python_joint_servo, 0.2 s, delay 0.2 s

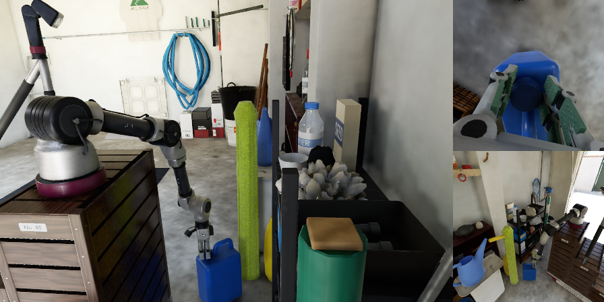R joints -68 104 65 -1 12 51, 521 369 302, 0 -1 -100, -29 96 -1, 43. Camera 811 -834 1208, -13 94 -31, 99 12 -5
arm.servo_j([-1.179, 1.812, 1.130, -0.010, 0.209, 0.892])
arm.gripper.move(0.043)

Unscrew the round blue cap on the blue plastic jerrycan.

arm.servo_j([-1.156, 1.807, 1.145, -0.010, 0.200, 0.000])
arm.gripper.move(0.038)
